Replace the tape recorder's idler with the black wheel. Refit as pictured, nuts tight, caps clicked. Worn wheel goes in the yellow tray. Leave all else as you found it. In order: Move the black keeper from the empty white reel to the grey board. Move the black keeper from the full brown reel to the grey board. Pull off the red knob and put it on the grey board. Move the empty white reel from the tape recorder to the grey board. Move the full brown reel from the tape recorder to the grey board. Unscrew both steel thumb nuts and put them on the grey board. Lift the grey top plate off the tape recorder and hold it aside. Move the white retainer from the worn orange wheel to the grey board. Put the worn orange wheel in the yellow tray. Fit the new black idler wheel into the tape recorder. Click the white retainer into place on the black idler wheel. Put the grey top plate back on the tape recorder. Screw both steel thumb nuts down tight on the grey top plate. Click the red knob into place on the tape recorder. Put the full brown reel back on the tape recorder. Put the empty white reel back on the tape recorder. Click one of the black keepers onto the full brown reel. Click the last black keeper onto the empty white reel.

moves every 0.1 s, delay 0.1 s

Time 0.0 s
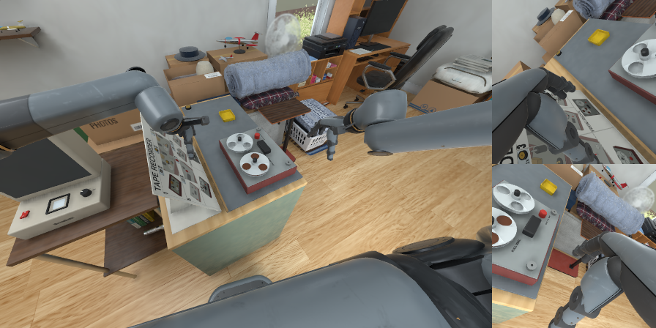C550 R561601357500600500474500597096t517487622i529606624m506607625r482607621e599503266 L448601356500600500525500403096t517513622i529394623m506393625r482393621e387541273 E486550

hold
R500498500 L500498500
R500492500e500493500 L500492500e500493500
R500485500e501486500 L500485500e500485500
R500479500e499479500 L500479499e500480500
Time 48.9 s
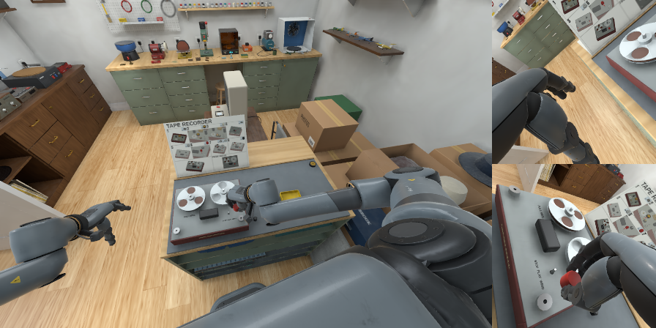C548 R490657330499600500422499562018t518530623i525566624m506562624r486543556e597584303 L386644305500600500515500401096t517513622i529394623m506393625r482393621e372545209 E481549

R527505500500517499500t501515496
R527508500500518499500t501514496i499491498m500494498
R527511500500518500500t501514496
R528517499500518500500i499492498m500495498
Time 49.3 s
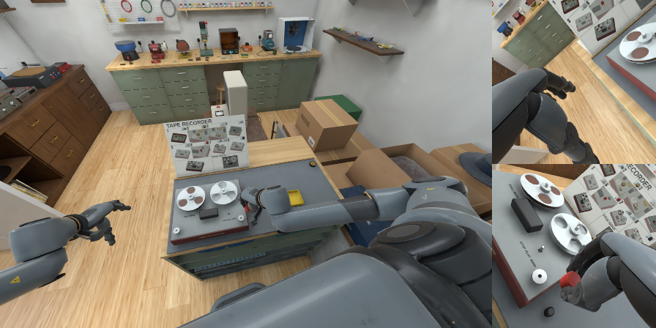C548 R502660330499600500441500581019t518529623i525566624m506563624r486543556e603584295 L386644305500600500515500401096t517513622i529394623m506393625r482393621e372545209 E481549

R527523500501517500500t501513497
R525532500501516499500
R521539500500514499500e497518486
R513538500500509500500e494517491
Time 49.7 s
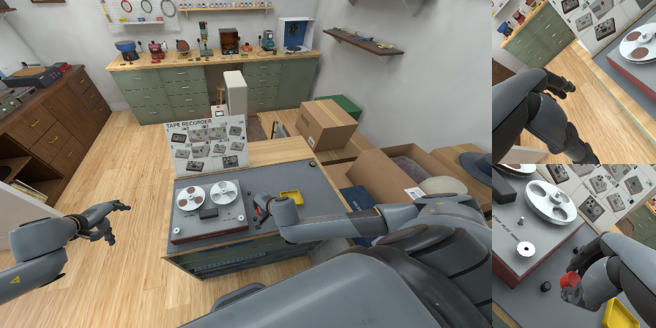C548 R514672330500600500464500593019t518529624i525566625m506563624r486543556e604590288 L386643305500600500515500401096t517513622i529394623m506393625r482393621e372545209 E481549

R505531500t501513496
R501521500500501500500
R501513499
hold
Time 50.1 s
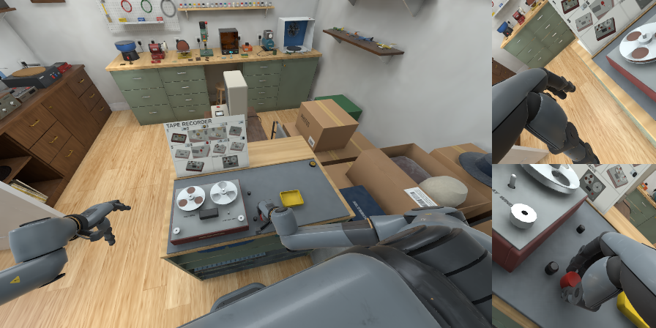C548 R516684330499600500469500595019t518529624i525566625m506563624r486543556e602595285 L386644305500600500515500401096t517513622i529394623m506393625r482393621e372545209 E481549

R500501500
R500501500
hold
Rt500509498i500495499m500496499
Rt500503500i500498500m500499500
R500500500t500499500i500501500m500501500
Rt500499500i500501500m500501500
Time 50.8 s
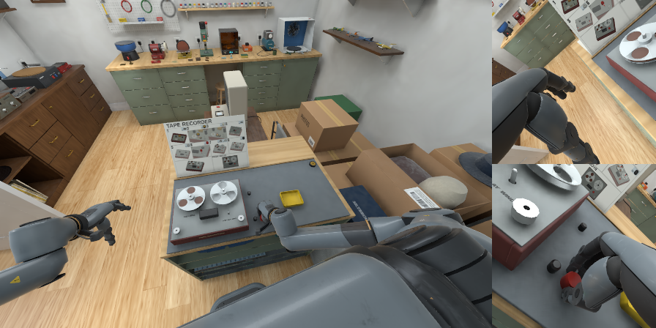C548 R516684330499600500469500595021t517528624i525566625m506563625r486543556e602595286 L386644305500600500515500401096t517513622i529394623m506393625r482393621e372545209 E481549

Rt500498500i500502500m500502500
Rt500498500i500502500m500503500
R500499500t500494500i501506500m500508500r500499502
R500494500t500492500r500499505
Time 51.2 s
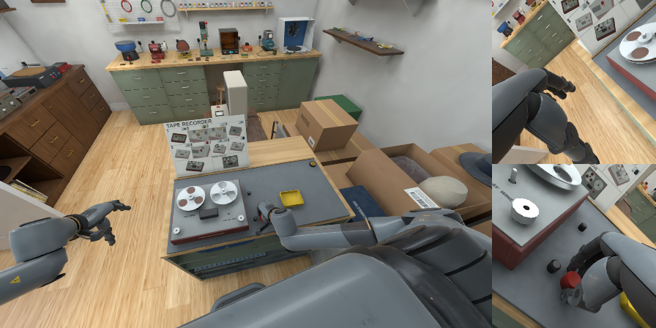C548 R516684330500600500469500595027t517525624i526569625m506567624r486543556e602595285 L386644305500600500515500401096t517513622i529394623m506393625r482393621e372545209 E481549

R500489500t500494500i500503500r500499505
R500486500t500498500i500501500m500502500r500499505
R500484500m500501500r500499505
R500484500r500499505
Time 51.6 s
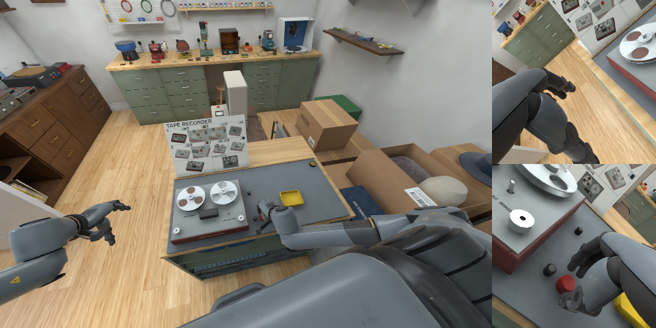C548 R516678330499600500469500595036t517520624i526573625m506572625r487541563e604593286 L386644305500600500515500401096t517513622i529394623m506393625r482393621e372545209 E481549

R500486500
R500492500
Rr500500501
hold
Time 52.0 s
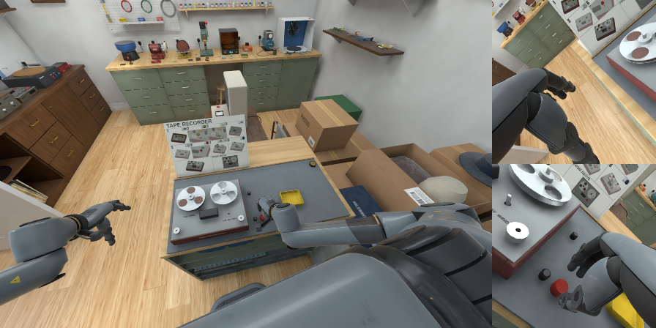C548 R516675330500600500469500595036t517520624i526573625m506573625r487540566e605591286 L386644305500600500515500401096t517513622i529394623m506393625r482393621e372545209 E481549

R500500500
hold
Rt499497500i500505501m500496498
Rt499487501i501515502m500483487
Rt500475500i503526500m500474470
Rt500471498i502527498m500476461
Rt501478497m500487467
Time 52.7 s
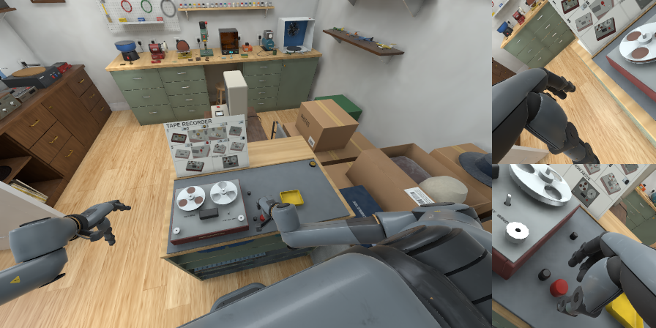C548 R516675330500600500469500595052t517504625i528593626m506551604r487540566e605591286 L386644305500600500515500401096t517513622i529394623m506393625r482393621e372545209 E481549

hold
Rm500499493
Rm500501495
R499499500t500502501i500497501
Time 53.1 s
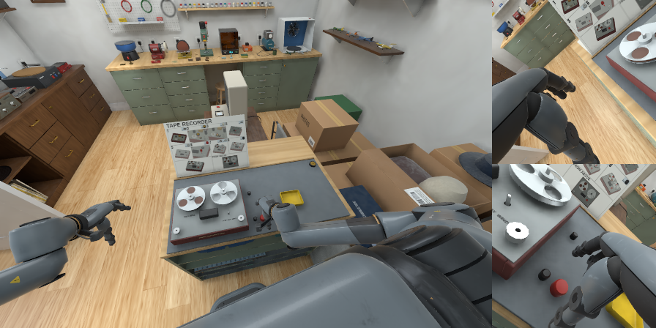C548 R516675330500600500469500595070t517487622i529605624m506543578r487540566e605591286 L386644305500600500515500401096t517513622i529394623m506393625r482393621e372545209 E481549

R495496503t499508502i499492501
R489492506t500511502i499488501e495501509
R481488510t500511501i499489500e490504514
R475486514t500511498
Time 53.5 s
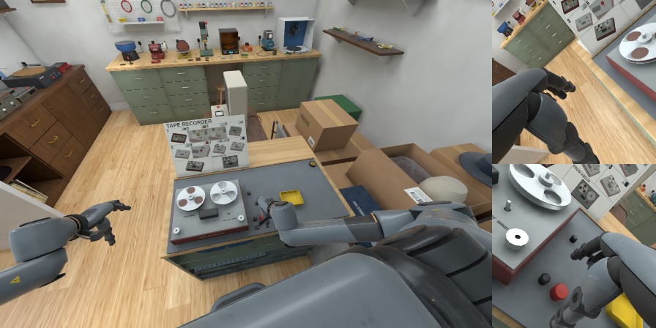C548 R513672332499600500469500595057t517496624i528594627m506544575r487540566e602592290 L386643305500600500515500401096t517513622i529394623m506393625r482393621e372545209 E481549

R471485516t500510493i500494493
R469485517t500511488i499490487
R469486517t500511486i499489485
R468486517t500508493i500494494
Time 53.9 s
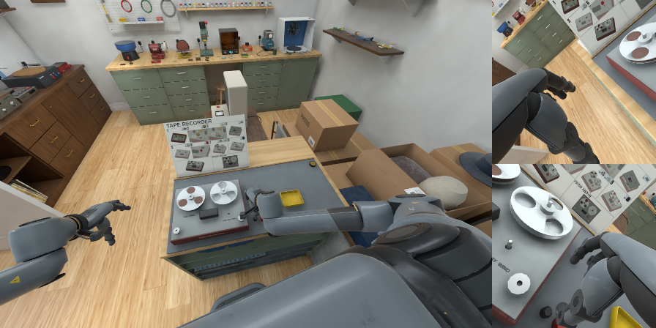C548 R500666339499600500469500595037t517510616i527581617m506544575r487540566e593597297 L386643305500600500515500401096t517513622i529394623m506393625r482393621e372545209 E481549

R467487518t500505499i500497500m500500499r500500499e473507520
R467488519t500500498i500500498m500499500r500500501
R468490519t500499500i500500499r500499500 L500500500
R468491518t500506499i499494498m500500498r500500498
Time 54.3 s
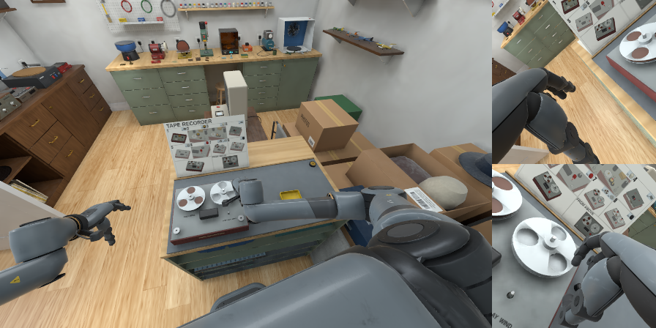C548 R485661347500600500469500595028t517516610i527577611m506544575r487540567e580600305 L386644305500600500515500401096t517513622i529394623m506393625r482393621e372545209 E481549

R470493516t500500498i500500498m500501500r500500499
R474497514t500500499i500500499
R482503510t501508496i500493496m500500499r500500499
R490506506t500500499i500500499m500500501r500500501
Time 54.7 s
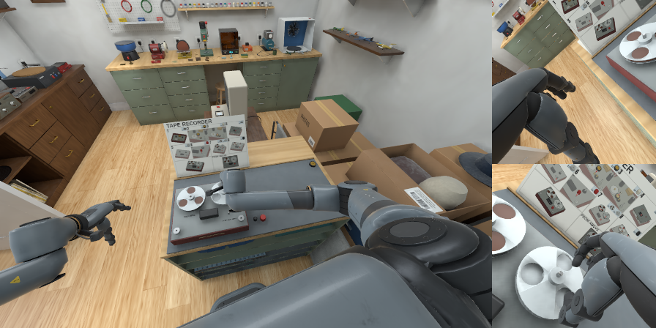C548 R473659354500600500469500595027t517517609i527576610m506544574r487540566e568602309 L386644305500600500515500401096t517513622i529394623m506393625r482393621e373545209 E481549

R496505502
hold
Rr500500501
hold
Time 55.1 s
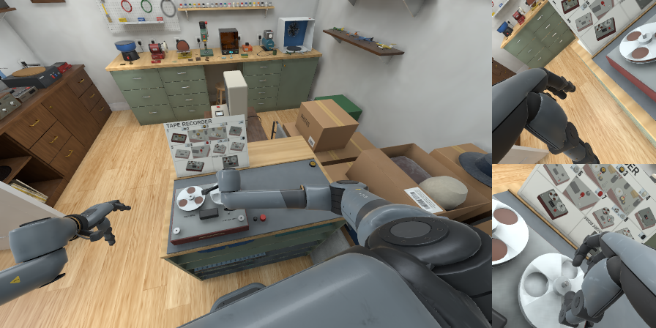C548 R471660354500600500469500595026t517518608i527575609m506544575r487540566e567603309 L386644305500600500515500401096t517513622i529394623m506393625r482393621e372545209 E481549

R500501500
R501507500
R501512500e499501500
R500514500
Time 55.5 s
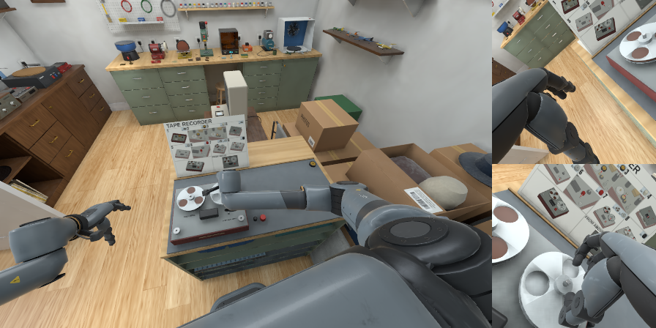C548 R471663354500600500469500595026t517517608i527576609m506544575r487540567e567603309 L386643305500600500515500401096t517513622i529394623m506393625r482393621e372545209 E481549

R500512500
R500511499
R500510500
R500506500
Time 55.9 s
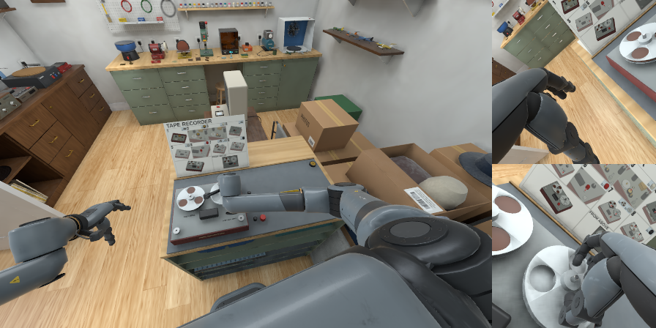C548 R471668354499600500469500595026t517517608i527576609m506544575r487540567e566604308 L386643305500600500515500401096t517513622i529394623m506393625r482393621e372545209 E481549

hold
hold
Rt500505500i500495500
hold
hold
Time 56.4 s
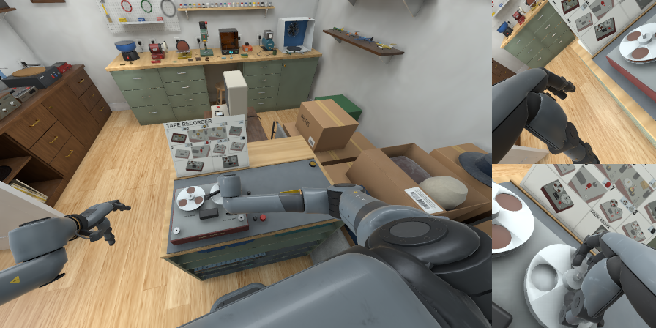C548 R471669355499600500469500595022t517520608i526572609m506544575r487540567e566605308 L386643305500600500515500401096t517513622i529394623m506393625r482393621e372545209 E481549

Ri500495500
Rt500502500
Ri500495500
Rt500503500i500495500
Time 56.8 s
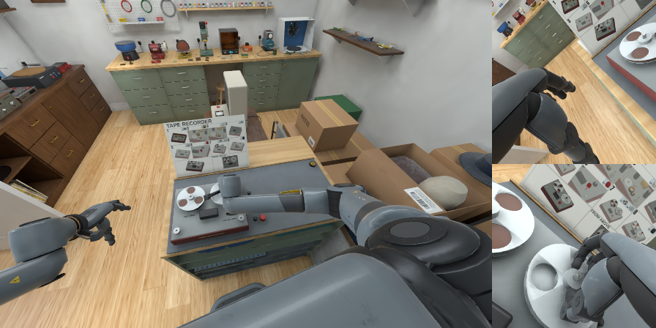C548 R471669355499600500469500595016t517523608i526567609m506544575r487540567e566605308 L386643305500600500515500401096t517513622i529394623m506393625r482393621e372545209 E481549

Rt500503500
Rt500503500i500501500
Rt501504499i500496498m500500499r500500499
Rt501509496i499490495m500500497r500500497
Rt502513495i499485493
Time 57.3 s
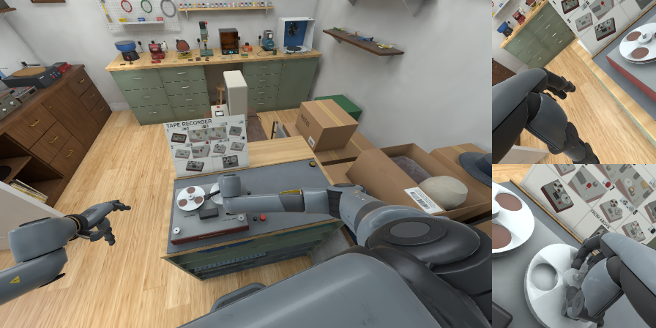C548 R471669355499600500469500595013t518526607i526565608m506544574r487540566e566605308 L386643305500600500515500401096t517513622i529394623m506393625r482393621e372545209 E481549

Rt501513495m500500497r500500497
R500499500t502515495i499485493m500500497r500500497
R500494500m500500497r500500497
R500488500m500500497r500500497
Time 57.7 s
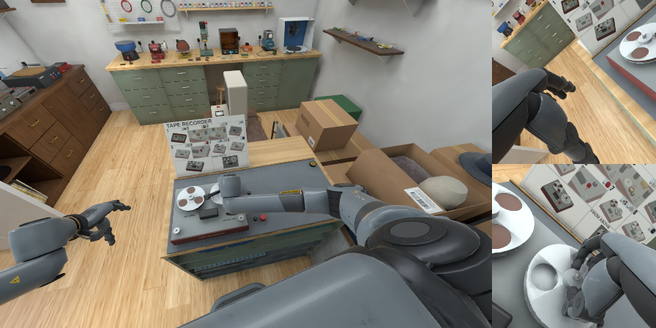C548 R471668354499600500469500595012t517526608i526565609m506544570r487540562e566604308 L386643305500600500515500401096t517513622i529394623m506393625r482393621e372545209 E481549

R500485500i499485492m500500497r500500497
R500485499
R500485500m500500497r500501497
R501484500
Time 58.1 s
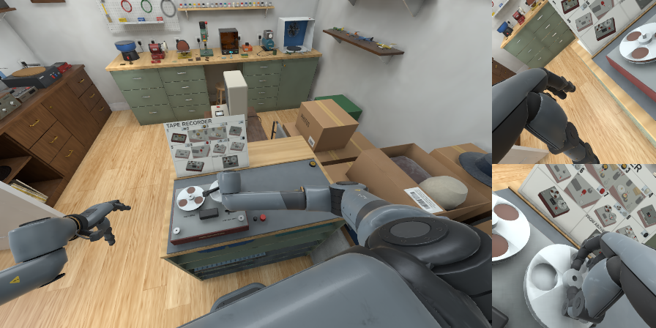C548 R471661354499600500469500595012t517526608i526565609m506544567r487541559e567603309 L386643305500600500515500401096t517513622i529394623m506393625r482393621e372545209 E481549

R505484502e507492505
R511486505m500501498r500501499e512490504
R524492511e520489500
R537499516e529487495
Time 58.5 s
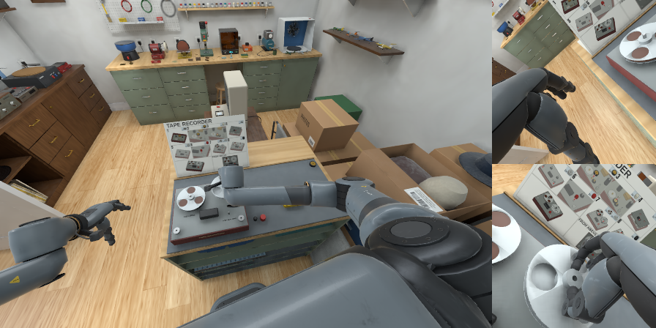C548 R477656357500600500469500595013t517526608i526565609m506545564r487542557e573599310 L386643305500600500515500401096t517513622i529394623m506393625r482393621e373545209 E481549

R543505519e531486493
R545509520e530486492
R545512520
R544513520
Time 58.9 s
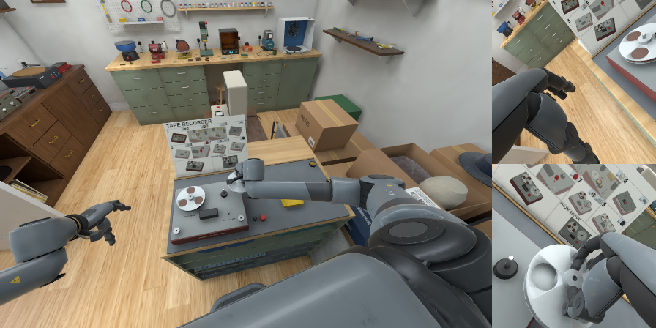C548 R496659366499600500469500595013t517526608i526565609m506545564r487542557e586593307 L386643305500600500515500401096t517513622i529394623m506393625r482393621e372545209 E481549

R544515520
R544517520
R543518519e515489493
R543519519
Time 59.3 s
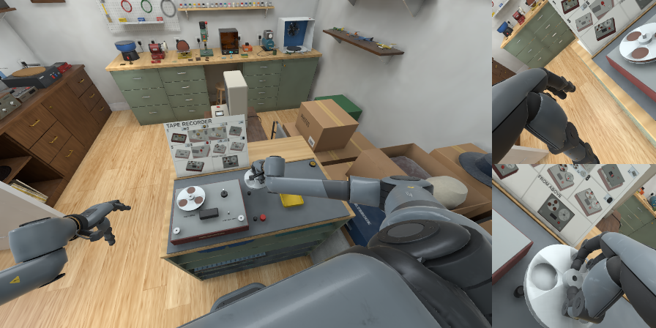C548 R515667375500600500469500595013t517526608i526565609m506545564r487542557e594589303 L386643305500600500515500401096t517513622i529394623m506393625r482393621e372545209 E481549

R543519519
R542521519
R540523518
R536523516
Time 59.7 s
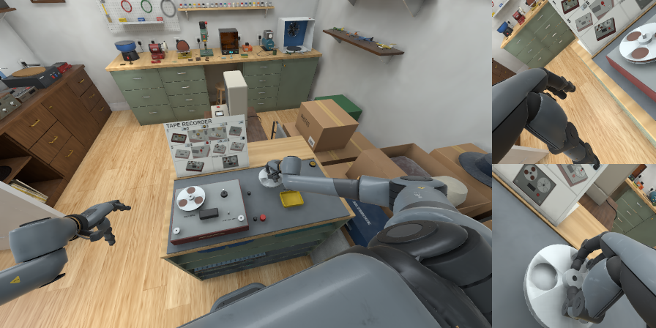C548 R534676384499600500469500595013t517526608i526565609m506545564r487542557e596588301 L386644305500600500515500401096t517513622i529394623m506393625r482393621e372545209 E481549

R527521511
R516518507
R507515503
R502510501
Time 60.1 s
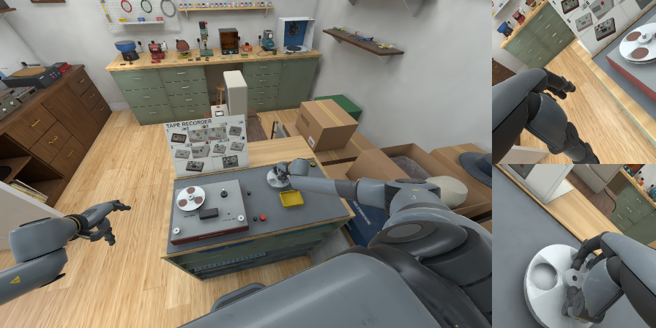C548 R542685388499600500469500595013t517526608i526565609m506545564r487542557e594591301 L386644305500600500515500401096t517513622i529394623m506393625r482393621e372545209 E481549

R500505499
R500502499
hold
hold
Rt502512496i499487494r500501500
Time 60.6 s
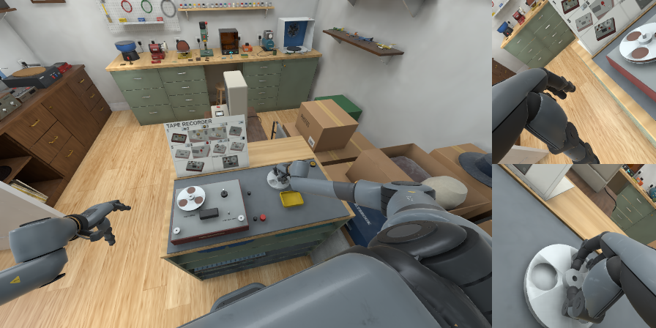C548 R542686388499600501469499595013t517526608i526565609m506545564r486543557e593592301 L386644305500600500515500401096t517513622i529394623m506393625r482393621e372545209 E481549

R500501500t501505499i500495498
Rt500499500i500501500r500499500
Rr500499500
Rt500498500i500502500
Rt500497500i500502500
Rt500494501i501506500m500500501r500500501
R500499500t500490501i501511500m500499505r500499505
R500492499t500490500i501512500m500500506r500498506
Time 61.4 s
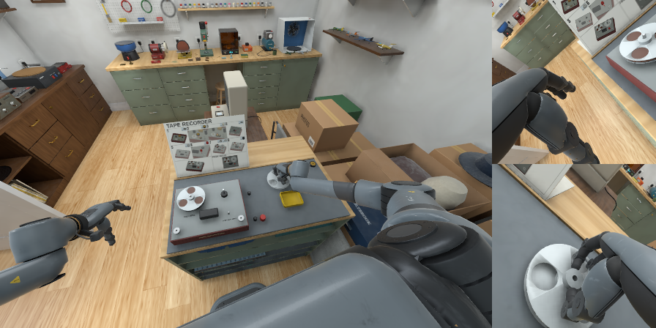C548 R542686388499600500469499595019t517522608i526569609m506545564r487542557e593592301 L386644305500600500515500401096t517513622i529394623m506393625r482393621e372545209 E481549

R497484499t500492499i500506500m500500506r500498506e508487502
R487476496t500500499i500500499m500500505r500500505
R475472491t500502500i500497500m500499504r500500504
R464473487m500499504
